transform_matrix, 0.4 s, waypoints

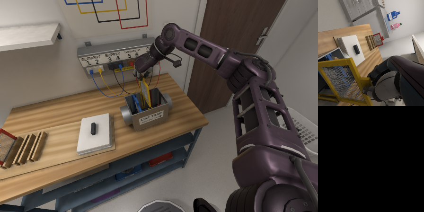R 580 -122 264, 41 7 -91, -15 99 0, 2, tips 14 34 104, 18 49 105, 4 48 104, -8 34 56, -17 33 50. Base. Camera 126 -30 571, 64 -23 -73, -34 -94 0
matrix: -0.897 -0.154 0.415 0.580 -0.139 0.988 0.068 -0.122 -0.420 0.003 -0.907 0.264; gripper: 0.002; thumb: 0.014 0.034 0.104; index: 0.018 0.049 0.105; middle: 0.004 0.048 0.104; ring: -0.008 0.034 0.056; little: -0.017 0.033 0.050
base: 0.000 0.000 0.000

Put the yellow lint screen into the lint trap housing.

matrix: -0.851 -0.153 0.502 0.568 -0.133 0.988 0.075 -0.123 -0.508 -0.003 -0.862 0.208; gripper: 0.000; thumb: 0.014 0.050 0.097; index: 0.018 0.042 0.102; middle: 0.004 0.041 0.101; ring: -0.008 0.034 0.055; little: -0.018 0.033 0.050
